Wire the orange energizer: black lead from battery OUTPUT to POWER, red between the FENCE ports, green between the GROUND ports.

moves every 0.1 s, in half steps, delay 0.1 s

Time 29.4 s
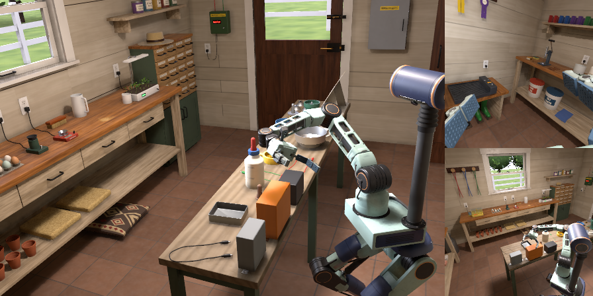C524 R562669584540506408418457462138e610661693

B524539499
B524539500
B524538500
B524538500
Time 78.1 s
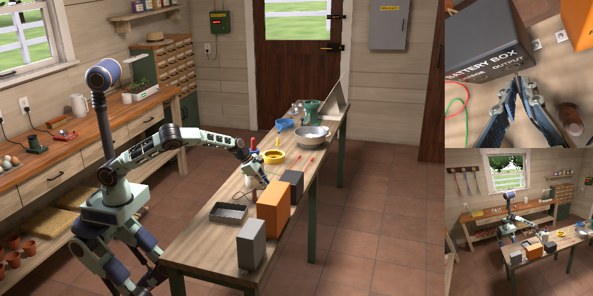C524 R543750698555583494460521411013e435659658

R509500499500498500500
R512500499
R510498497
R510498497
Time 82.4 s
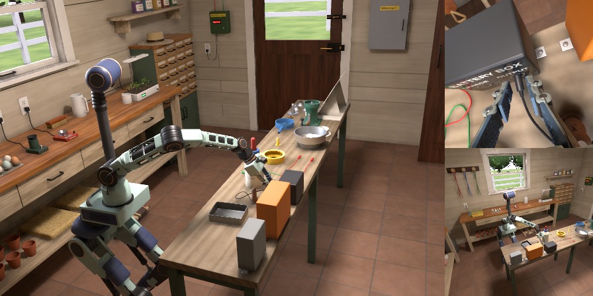C524 R546747697556582495461521410028e435659658

R466450507500500500503
R467456509
R470468509
R474480509
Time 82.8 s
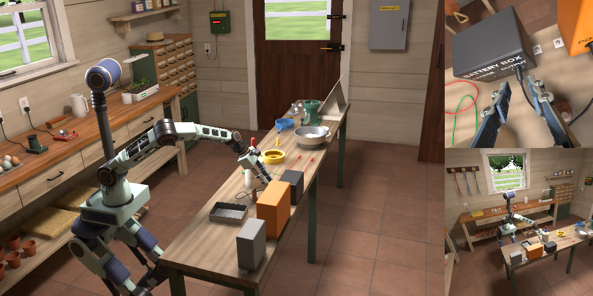C524 R539738699557582495461521410033e429651657

R482488506
hold
R498500501
hold
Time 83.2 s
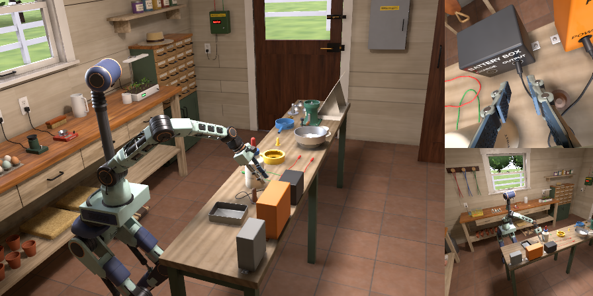C524 R535736700556582495461521411033e427649657

hold
R500498500
R500492500e502494499
R502482499e502484499
R502472499e501472502
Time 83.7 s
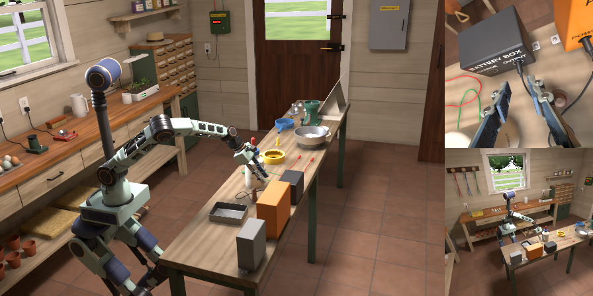C524 R535734700556582495461521411033e427648657

R500464500e500464500
R498454501e498458501
R499450498e497456500
R500452500e500458500
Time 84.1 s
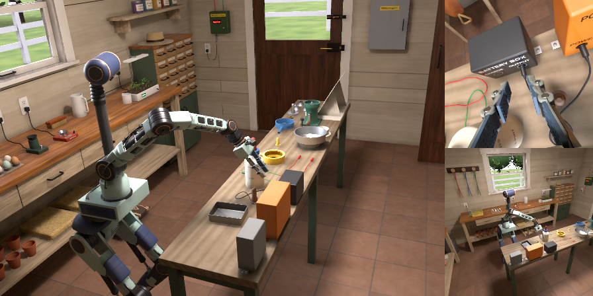C524 R535724700556582495461521410033e427638657

R500458500e500460500
R501462502e501462502
R500462500e501462502
R500462500e501460502
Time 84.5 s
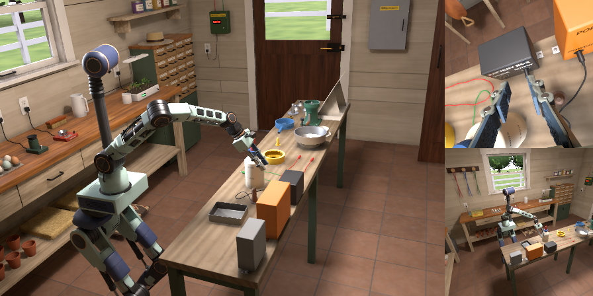C524 R535715700556582495461521411033e427630657

R500460500e500460500
R500460500e502460499
R500458500e502460499
R500462500e501460502
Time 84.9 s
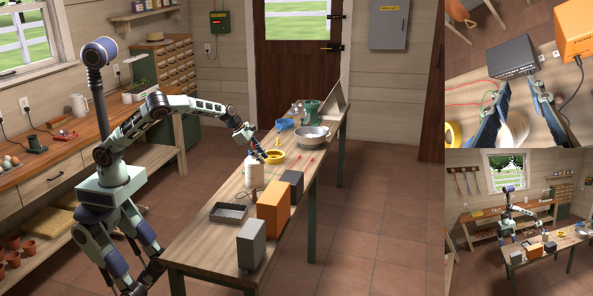C524 R535706700556582495461521411033e427621657

R500460500e501460502
R500458500e500460500
R500460500e500462500
R500462500e501462502
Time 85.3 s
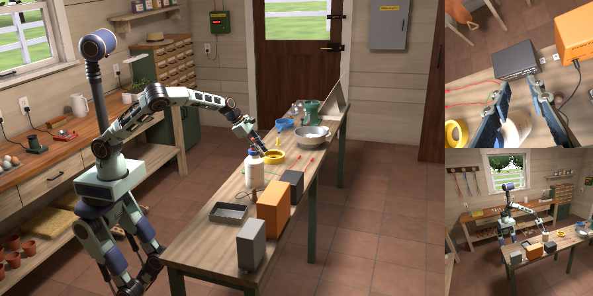C524 R535699700556582495461521411033e427614657

R500464500e501462502
R500462500e501462502
R500462500e501462502
R500462500e502462499
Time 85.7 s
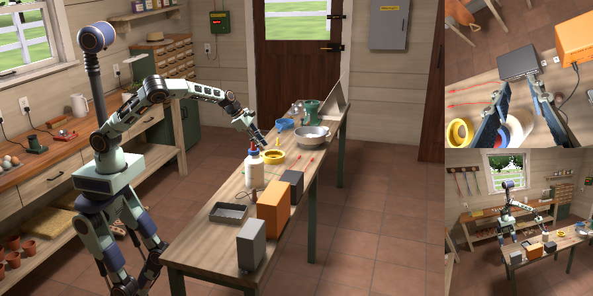C524 R535690700556582495461521411033e427604657

R500462500e503460500
R500466500e503460500
R500476500e504468502
R500488500e503482500
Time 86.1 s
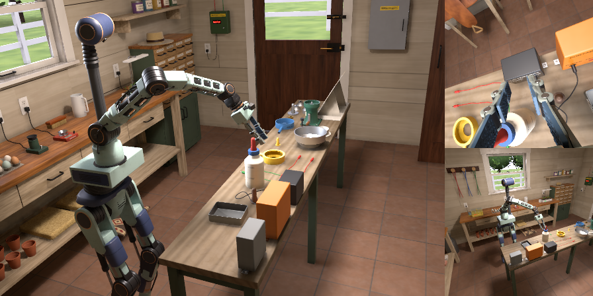C524 R535682700556582495461521411033e427596657

hold
hold
hold
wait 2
B500501500
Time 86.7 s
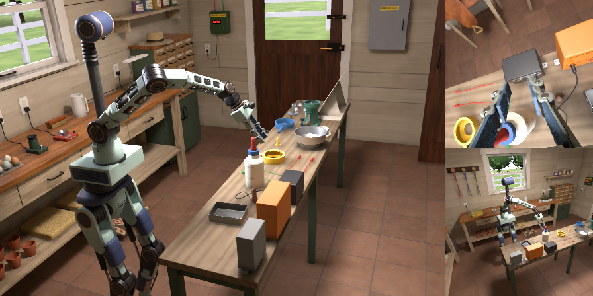C524 R535682700556582495461521411033e428595657

B501504500
B501507500
B502510500
B502513500
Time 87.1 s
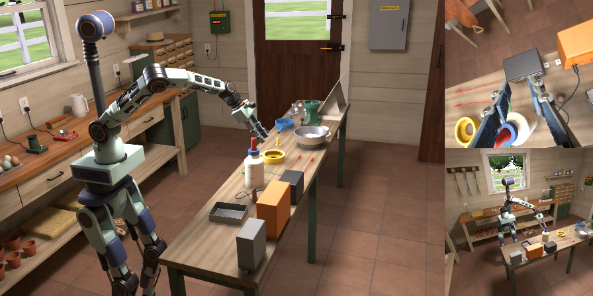C524 R537682702556582495461521411033e429595659

B503516500
B503518500
B503521500
B503523500
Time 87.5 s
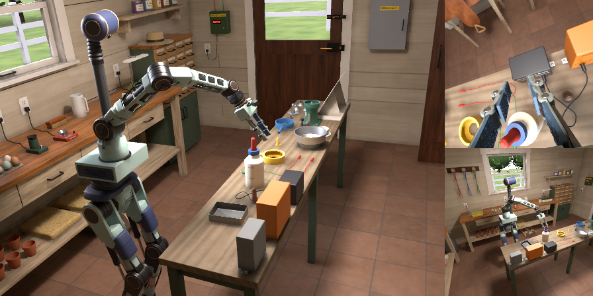C524 R541682709556582495461521411033e433595666

B504525500
B505528500
B505531500
B505532500
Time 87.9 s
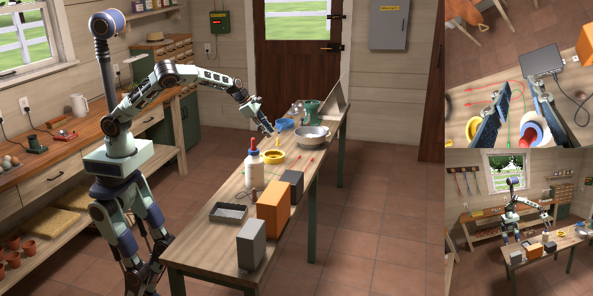C524 R547682719556582495461521411033e439595677

B505533500
B506535500
B506537500
B506538500
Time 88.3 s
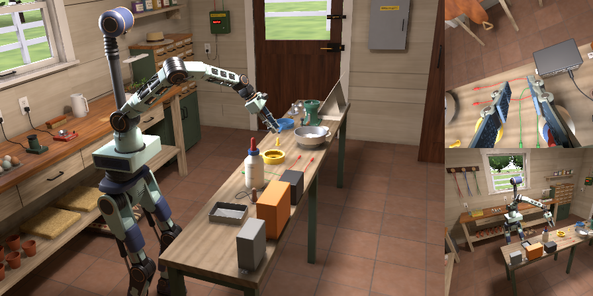C524 R555682732556582495461521411033e447595690

B506539500
B506539500
B506539500
B506539500
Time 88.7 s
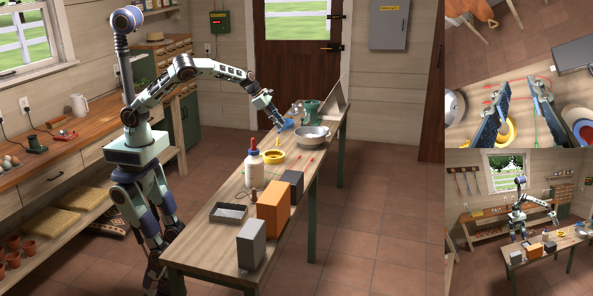C524 R564682747556582495461521411033e456595705

B506539500
B507540500
B507540500
B506539500
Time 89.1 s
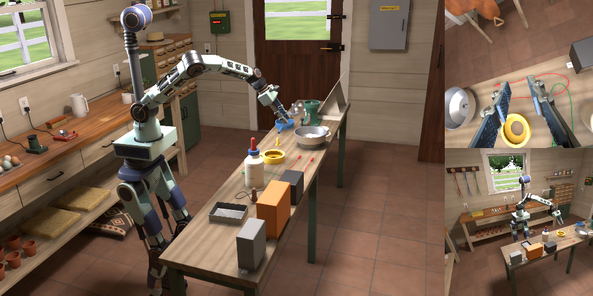C524 R573682762556582495461521411033e465595720

B506537500
B506536500
B505535501
B505534501
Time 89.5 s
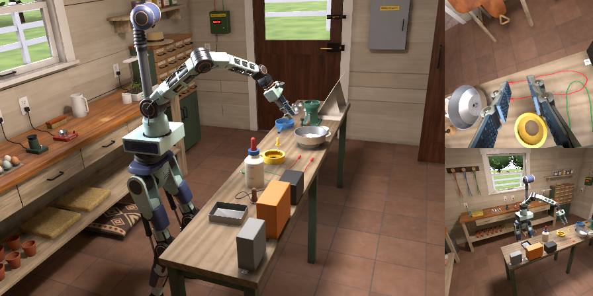C524 R581682776556582495461521410033e473595733

B505532500
B505530500
B505528500
B504526500
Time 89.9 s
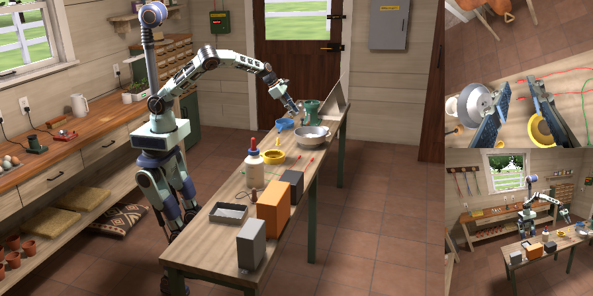C524 R588682788556582495461521410033e480595745

B503523500
B503521500
B503518500
B503515500
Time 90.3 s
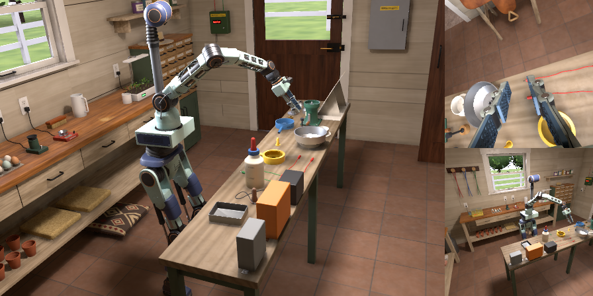C524 R592682796556582495461521410033e484595753

B502512500
B501510500
B501507500
hold
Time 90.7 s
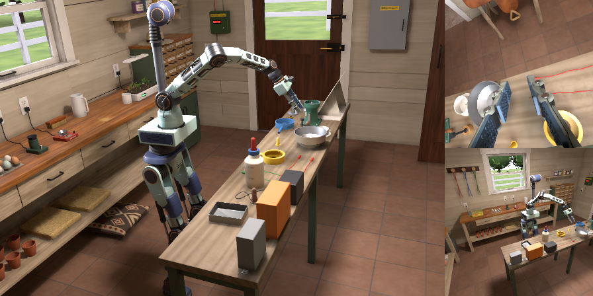C524 R594682800556582495461521410033e487595757

hold
hold
hold
hold
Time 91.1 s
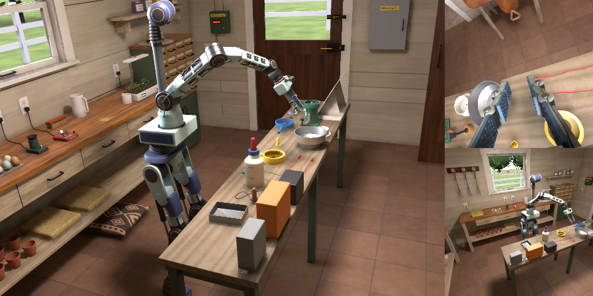C524 R594682800556582495461521410033e487595757

R502518499
R503536498500498500500
R503554498502492499500
R503562498500484497500
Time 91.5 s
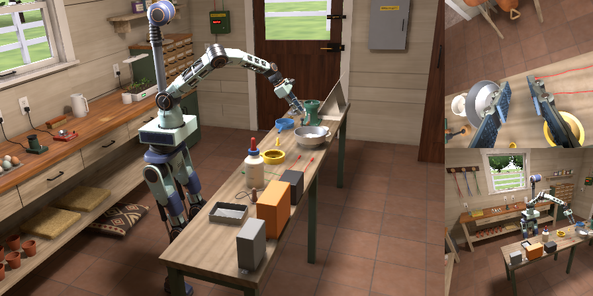C524 R595689800557582496463521410033e489598756

R504562495496474498500
R507554495493466497500
R508550494492464496500
R510550493489464495500
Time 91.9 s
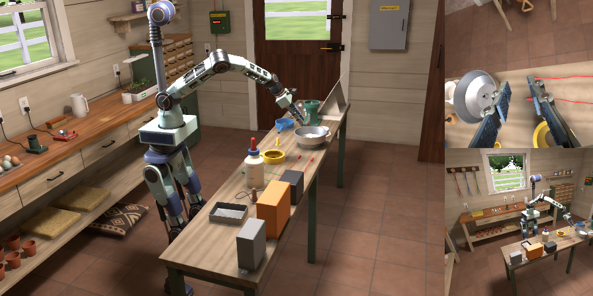C524 R597701798558581506485517403033e491604751

R511552492487464495500
R515552490485466493500
R513552494484468492500
R508554501483466493500
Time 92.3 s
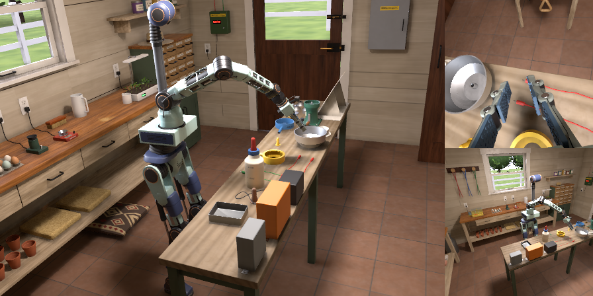C524 R599713796559580512511506401033e495611748

R503552508485466496500
R500552507486466498500
R498550511487464499500
R496550515488462501500
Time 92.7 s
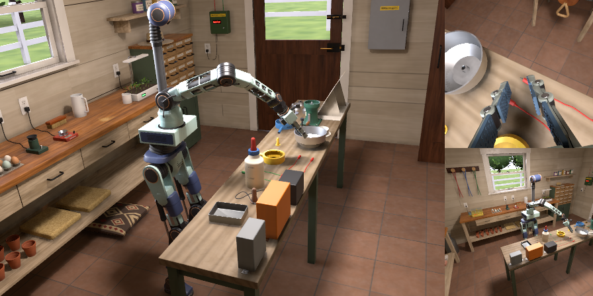C524 R600724798557581518537495407033e498620746

R496546515494462502500
R495542513498462504500
R494540512500462503500
R493540515501462502500
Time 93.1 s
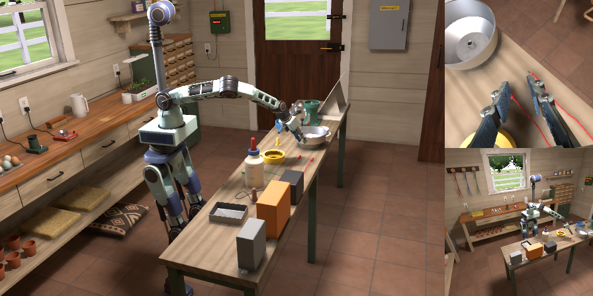C524 R598734801547583530562493422033e500636738

R495540513502462503500
R495538511504462502500
R497538510506464501500
R497538510507468500500
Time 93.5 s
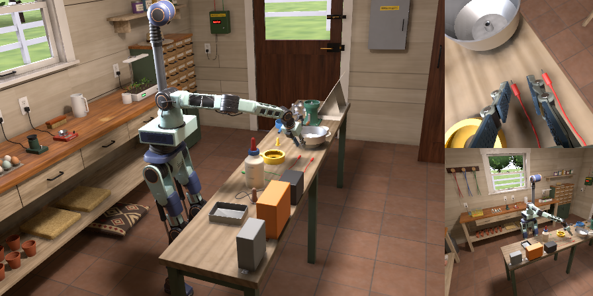C524 R597742804536583542579496439033e500651735

R495542511507474500500
R496546508506482501500
R497540507503490500500
R498530504
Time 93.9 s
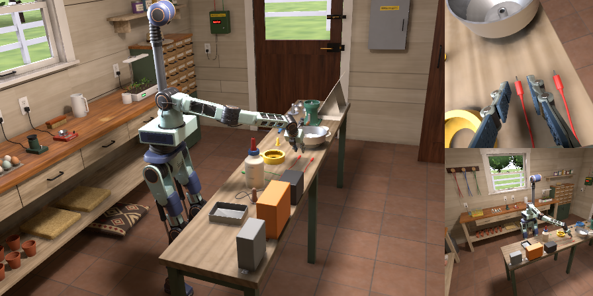C524 R596752806527581552589500454033e500669738

R500516503500500500500
hold
R500500500
hold
hold
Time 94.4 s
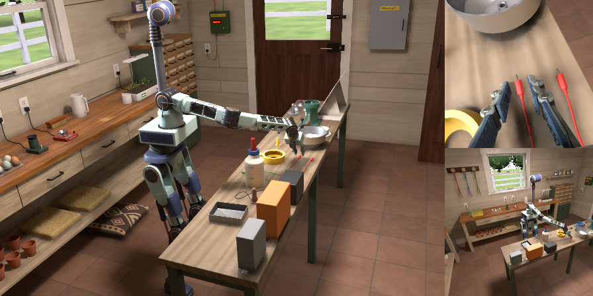C524 R596754806527581552589500454033e500670739

hold
R500502500
R498504501
R498508501
R498508501
R498508501
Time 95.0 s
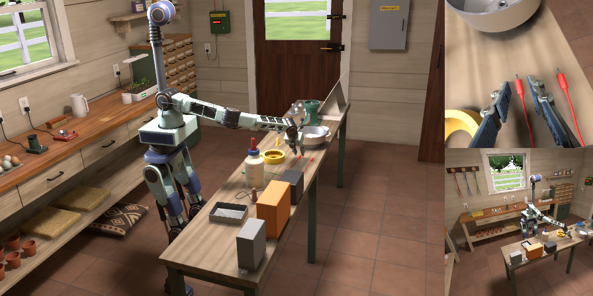C524 R596755806527581552589500454033e500671739

R498508501
R498510501500498500500
R500510500
R500510500
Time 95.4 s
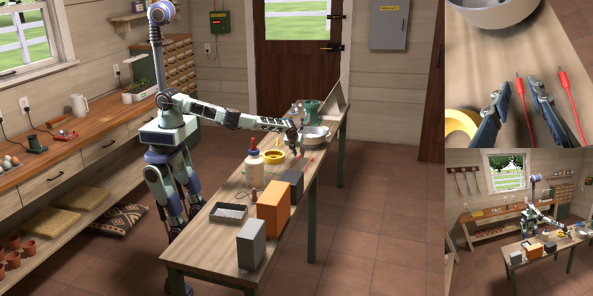C524 R596757807527581552589500455033e500672740

R500510500
R500508500
R500508500
R500506500
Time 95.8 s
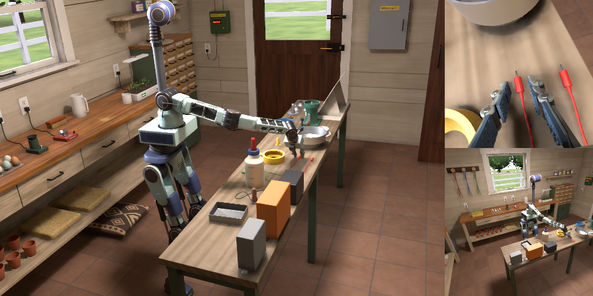C524 R596759806527581552589500455033e500674741

R501506502
R500506500
R498508501
R500500500
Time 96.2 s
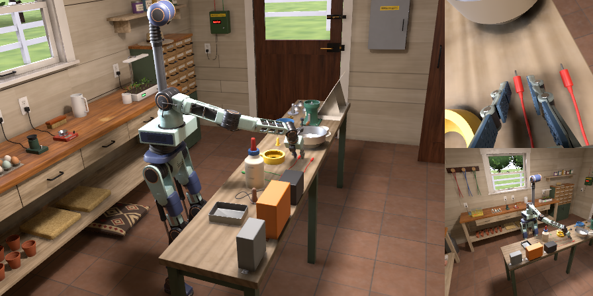C524 R596760807527581552589500455033e500674741

hold
hold
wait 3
R500500500500500500468
hold
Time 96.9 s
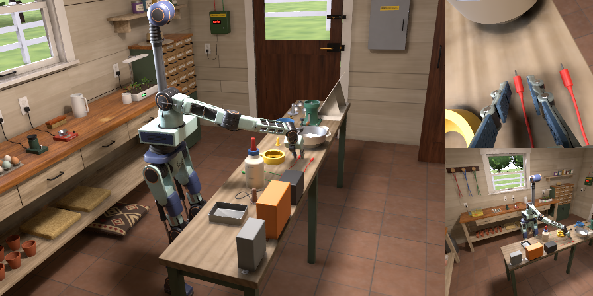C524 R596760807527581552589500455033e500674741

hold
hold
hold
hold
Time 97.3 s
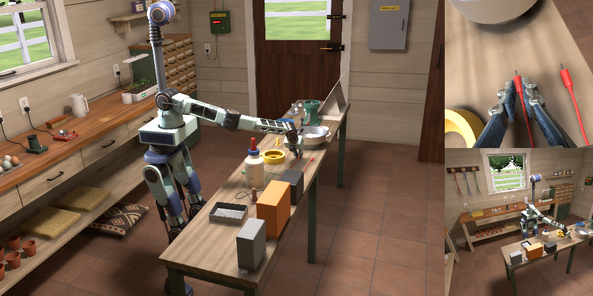C524 R596760807527581552589500455013e500674741

hold
hold
R497484500
R493464497
R487442495
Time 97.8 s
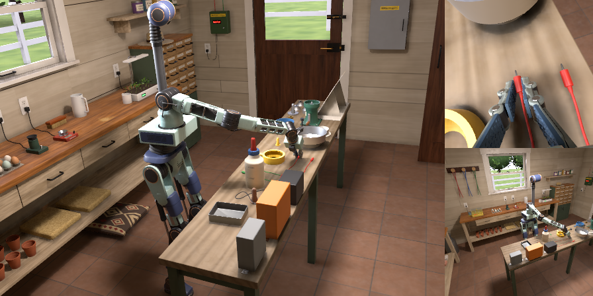C524 R596759807527581552589500455013e499673740

R481428494
R470414492
R457408489501500502500
R451402486501502502500
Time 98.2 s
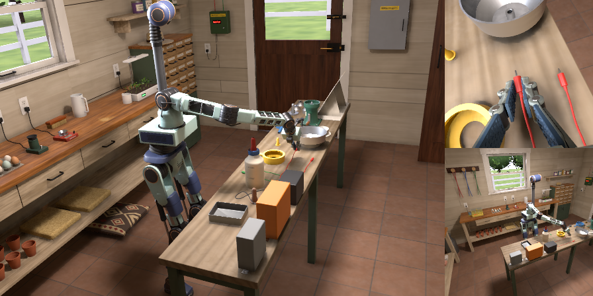C524 R590741805527581552589499454013e495657728

R448404485500504503500
R446404487498504504500
R446406487496506505500
R446406487496508505500
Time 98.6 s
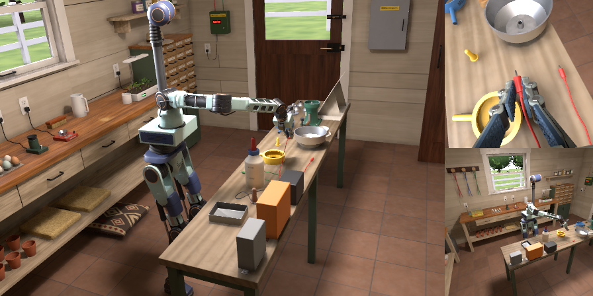C524 R579721802529582549587499450013e487638718

R446404487493510505500
R448404485493512505500
R448402485493512505500
R447402484495512506500
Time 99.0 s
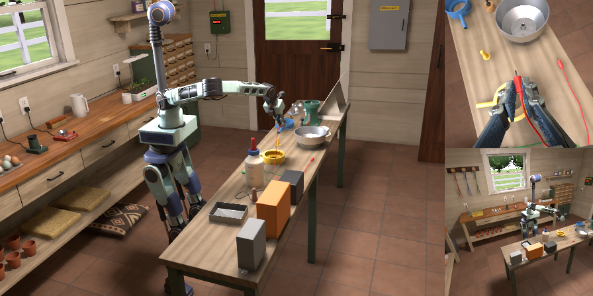C524 R569703799531585544583499444013e480622716

R447404484495514506500
R448404485493514505500
R448404485493512505500
R448404485493512505500
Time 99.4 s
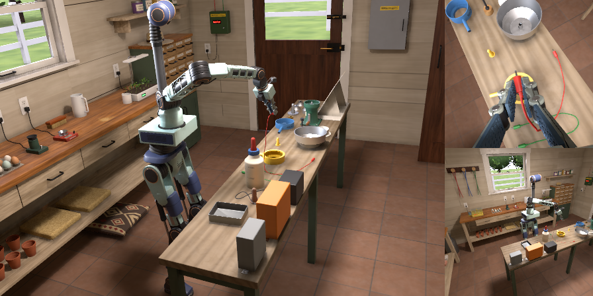C524 R556680795533588535576498435013e463600717

R448402485495514503500
R448402485494514502500
R447404484494514502500
R447404481495514503500
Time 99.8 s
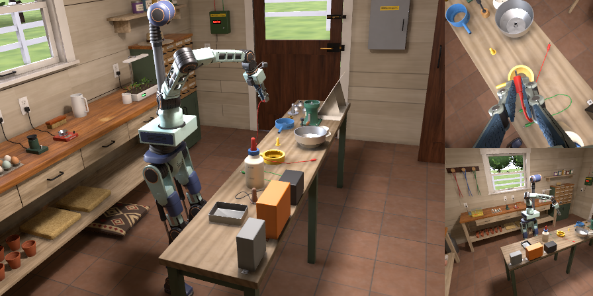C524 R544659792535589528568495427013e447587720

R444404476495514503500
R442408470494514502500
R441410466494514502500
R440416457494514502500
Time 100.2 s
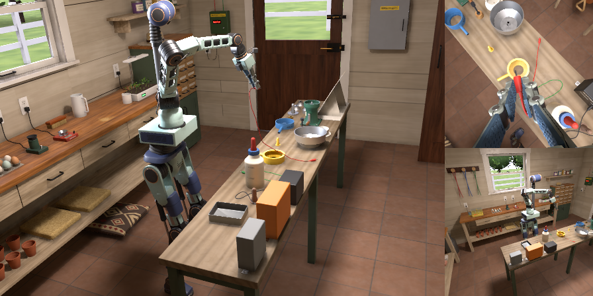C524 R532640786537591520560493420013e432581721

R440420450494514502500
R438426441494514502500
R438434436494514502500e438504492
R437442429494514502500e437508491
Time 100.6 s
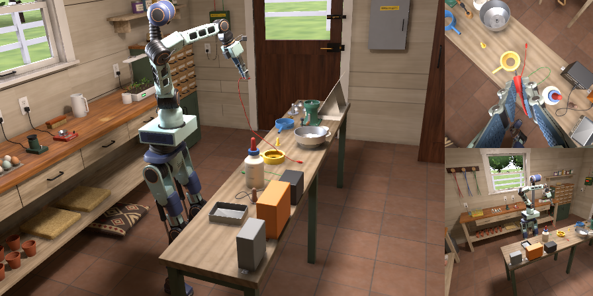C524 R518624775539591512551489415013e418582719

R437448422494514502500e439516487
R437458415496514501500e441520486
R440466412496514501500
R439472408493516500500
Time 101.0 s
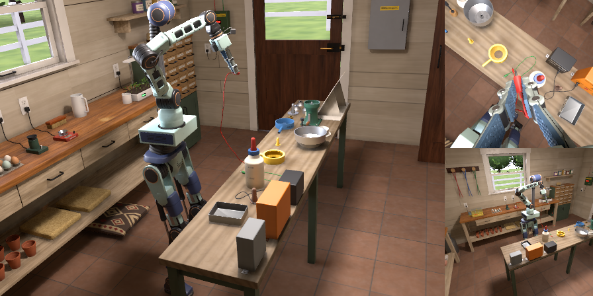C524 R505614758540592504542486410013e404586716

R443478406493516500500
R445484402494514499500
R445490399494514499500e443532492
R445496399494516499500
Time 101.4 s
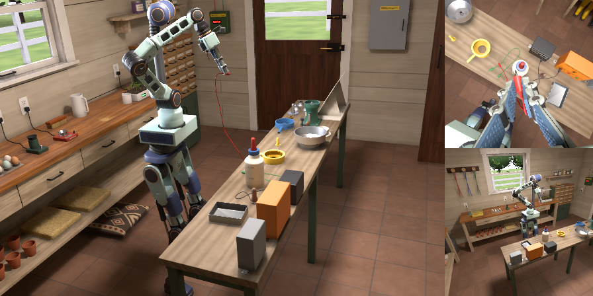C524 R493610737541591496532482407013e392593713

R448498402493516497500e438522510
R448500399493514497500e431514527
R450502398493514497500e431504541
R453510399493516497500e443512531
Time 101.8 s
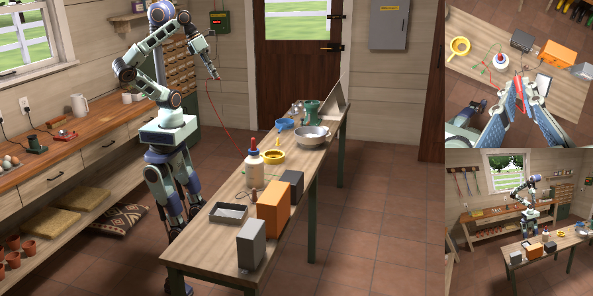C524 R481610716541590488521478405013e378597718

R456516401493516497500e458524510
R460524399493514497500e464532498
R465530399493514497500
R469540402492516496500
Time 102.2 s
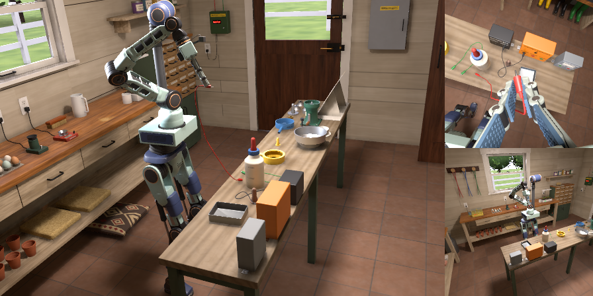C524 R472615694541589480510474404013e370603718

R474546405494516495500
R479552409494514495500
R484560408492514496500
R491566415492514496500
